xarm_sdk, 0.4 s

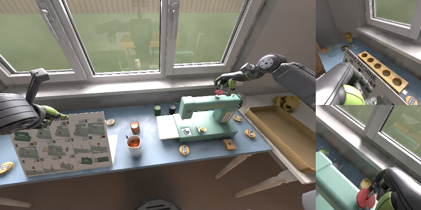R 547 -396 286, -4 19 -98, 96 27 1, 21, tips 16 22 107, 17 71 108, 6 45 64, -10 43 57, -22 41 52. L 420 321 322, 48 -17 -86, -34 -94 0, 2, tips 15 -34 124, 16 -60 125, 7 -43 74, -10 -40 66, -21 -39 59. Base. Camera 105 -10 637, 73 -8 -68, -11 -99 0
right.set_servo_cartesian([547.3, -395.9, 286.0, 179.4, -11.1, 105.6])
right.set_gripper_position(186)
right.move_thumb(16.2, 21.9, 106.9)
right.move_index(16.7, 70.8, 108.2)
right.move_middle(6.4, 45.0, 63.8)
right.move_ring(-10.3, 43.2, 57.0)
right.move_little(-21.7, 41.4, 51.6)
left.set_servo_cartesian([419.8, 321.3, 322.3, -180.0, -30.5, -20.0])
left.set_gripper_position(20)
left.move_thumb(15.4, -34.2, 124.0)
left.move_index(15.7, -59.8, 125.4)
left.move_middle(6.6, -43.1, 73.8)
left.move_ring(-9.9, -40.0, 65.8)
left.move_little(-21.1, -39.3, 59.2)
base.move(0.0, 0.0, 0.0)

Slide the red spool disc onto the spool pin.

right.set_servo_cartesian([547.1, -396.8, 265.6, 179.4, -11.1, 105.5])
right.set_gripper_position(51)
right.move_thumb(16.7, 25.8, 104.8)
right.move_index(17.3, 65.5, 106.3)
right.move_middle(6.4, 45.2, 63.6)
right.move_ring(-10.4, 43.2, 56.8)
right.move_little(-21.3, 41.4, 51.8)
left.set_servo_cartesian([419.8, 321.4, 322.3, -180.0, -30.5, -20.0])
left.set_gripper_position(21)
left.move_thumb(16.0, -33.9, 124.1)
left.move_index(15.7, -60.6, 125.4)
left.move_middle(6.5, -43.3, 73.3)
left.move_ring(-10.0, -39.9, 65.7)
left.move_little(-20.8, -39.3, 59.3)
